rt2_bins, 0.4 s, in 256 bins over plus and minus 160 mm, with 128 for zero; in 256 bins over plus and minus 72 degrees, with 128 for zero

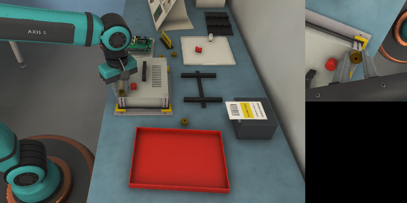R 403 165 75, 0 0 -100, -76 -65 0, 23. Camera 582 -466 671, -8 70 -70, 99 11 0

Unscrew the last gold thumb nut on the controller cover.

0 128 128 128 128 128 205 255
